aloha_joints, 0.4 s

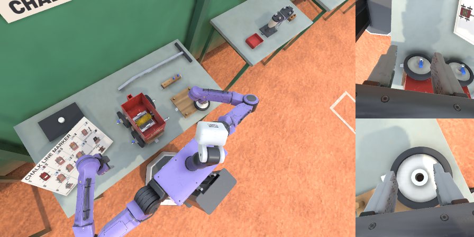R joints 111 100 46 131 4 131 97, 289 -487 105, -19 -54 -82, -94 34 0, 55. L joints 155 94 38 134 -34 -114 -13, 346 286 261, -2 -25 -97, 100 -8 0, 52. Torso joints 746. Base. Camera 128 198 1321, 13 -33 -93, -68 -71 15
[2.710, 1.639, 0.663, 2.335, -0.597, -1.989, -0.231, 0.55, 1.941, 1.748, 0.796, 2.290, 0.061, 2.284, 1.696, 0.59, 0.746, 0.000, 0.000, 0.000]

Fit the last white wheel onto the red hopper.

[2.710, 1.639, 0.663, 2.335, -0.597, -1.989, -0.230, 0.55, 1.914, 1.735, 0.803, 2.280, 0.015, 2.330, 1.677, 0.59, 0.746, 0.000, 0.000, 0.000]
